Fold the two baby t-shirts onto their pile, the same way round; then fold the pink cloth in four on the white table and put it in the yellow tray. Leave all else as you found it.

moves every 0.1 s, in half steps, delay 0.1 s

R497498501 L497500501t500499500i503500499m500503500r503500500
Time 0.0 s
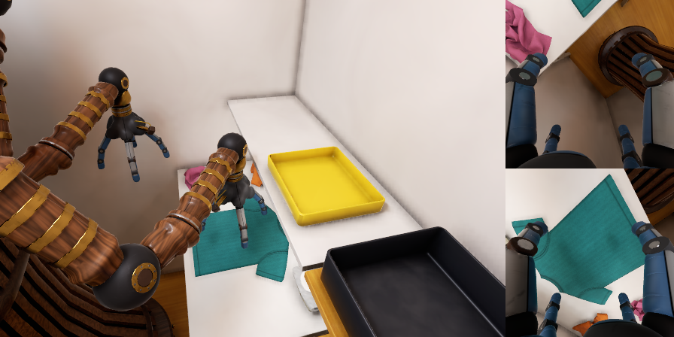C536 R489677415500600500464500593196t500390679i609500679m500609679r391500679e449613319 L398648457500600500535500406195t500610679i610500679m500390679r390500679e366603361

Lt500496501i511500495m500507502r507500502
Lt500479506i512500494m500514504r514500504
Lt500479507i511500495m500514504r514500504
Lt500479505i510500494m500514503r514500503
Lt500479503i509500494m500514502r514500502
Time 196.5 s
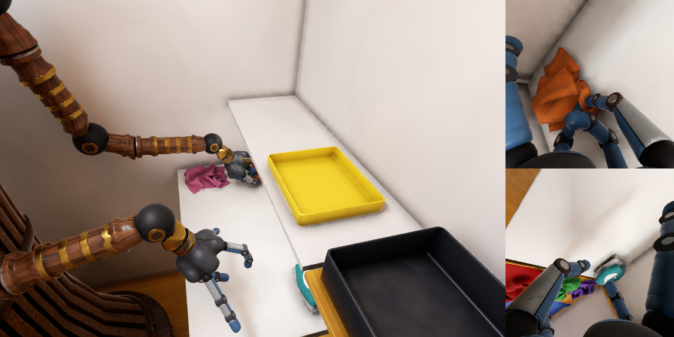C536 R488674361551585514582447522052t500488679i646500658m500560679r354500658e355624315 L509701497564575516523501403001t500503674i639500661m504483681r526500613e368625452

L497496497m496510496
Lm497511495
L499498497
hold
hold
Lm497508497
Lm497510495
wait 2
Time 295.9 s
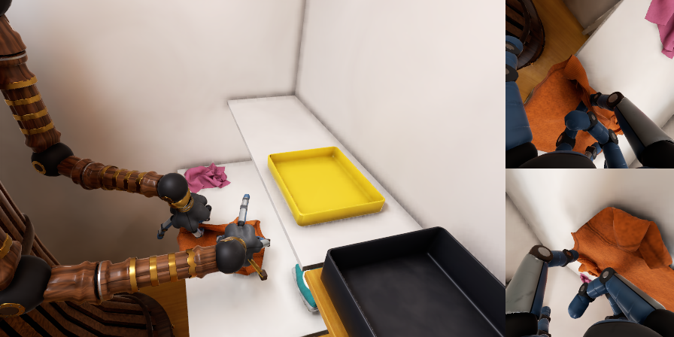C536 R499691404513567573401506511064t500458679i474500613m500542679r361500661e390629323 L458694421513593535472469591000t500505676i639500661m500486680r526500613e349629427

R496480465492500499500
R496478465492500499500
R495474467492500499500
R492474468489502500500
R492474470489502500500
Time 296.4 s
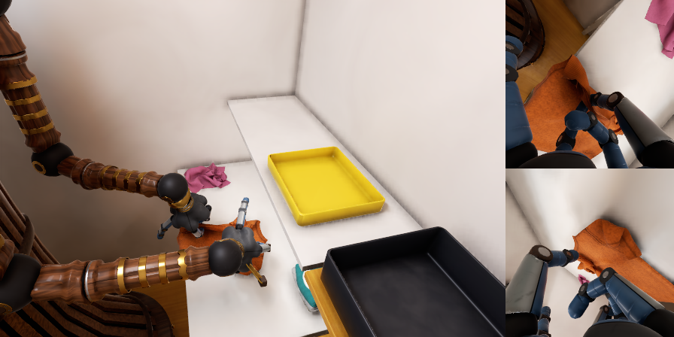C536 R498686395514571569401509512064t500458679i474500613m500542679r361500661e386629324 L458694421513593535472469591000t500505676i639500661m500486680r526500613e349629427

R493474477492500499500
R493478481492500499500e494500508
R495484487494500499500
R495488491496500500500
R495492496
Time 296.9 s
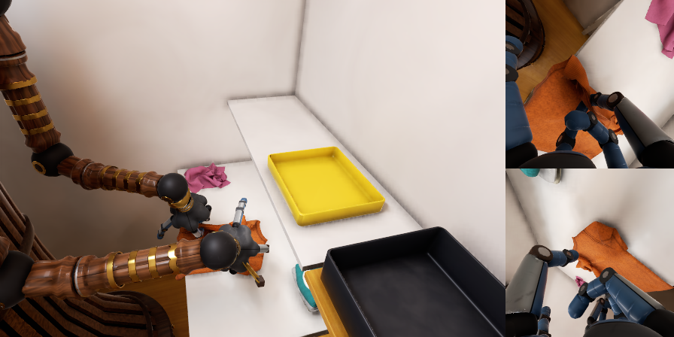C536 R497680388516576563401511512064t500458679i474500613m500542679r361500661e383629325 L458694421513593535472469591000t500505676i639500661m500486680r526500613e349629427

hold
hold
hold
Lt500510503m500498500
hold
Lt500510502m500498499
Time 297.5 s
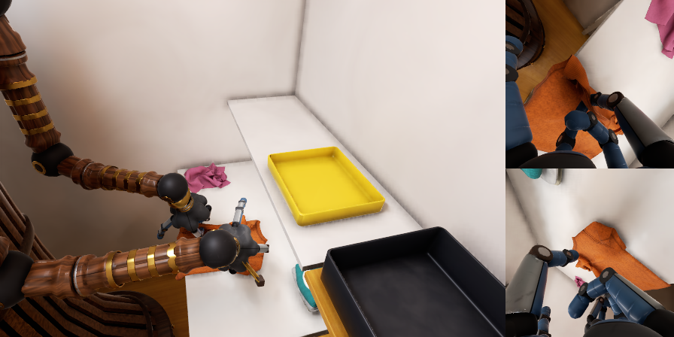C536 R497679388516577562401511512064t500458679i474500613m500542679r361500661e383629325 L458694421513593535472469591001t500507676i639500661m500487680r526500613e349629427

Lt500510502
Lt500510502
Lt500510501
Lt500510501
Lt500510501
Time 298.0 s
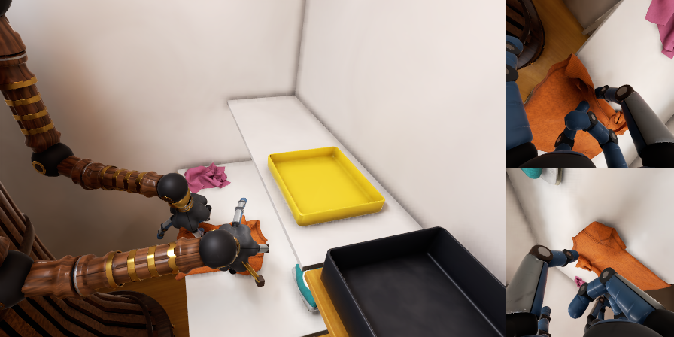C536 R497679388516577562401511512064t500458679i474500613m500542679r361500661e383629325 L458694421513593535472469591020t500525680i639500661m500485679r526500613e349629427

Lt500509500
Lt500504499
Lt500500498
Lt500497497
hold
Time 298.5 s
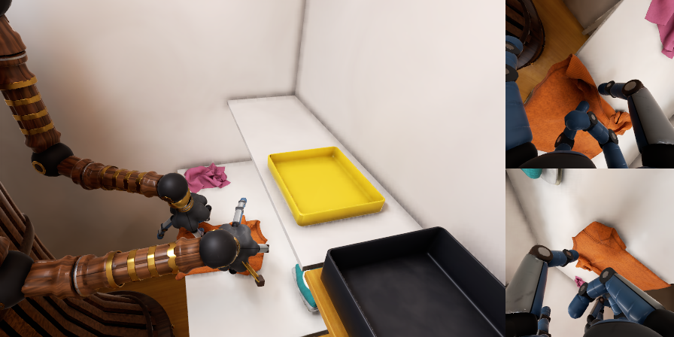C536 R497679388516577562401511512064t500458679i474500613m500542679r361500661e383629325 L458694421513593535472469591031t500535680i639500661m500485679r526500613e349629427

Lt500501500
hold
L497500501503500503500
L496502500506500507500
L492502499507500508500
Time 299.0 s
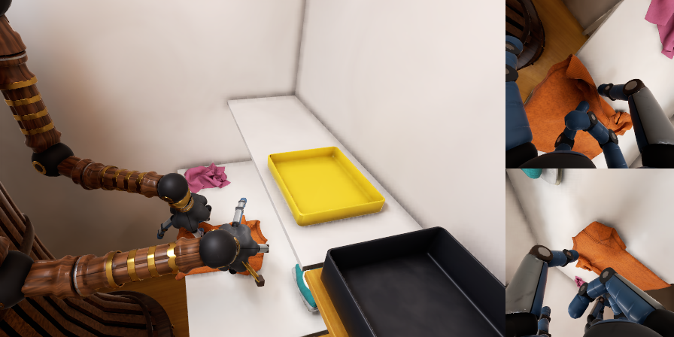C536 R497679388516577562401511512064t500458679i474500613m500542679r361500661e383629325 L458694421511592536473468591030t500535679i639500661m500485679r526500613e351629427

L489502500508498510500
L487502501511498514500
L485502500513498515500
L480504500513498515500
L478504501514498513500
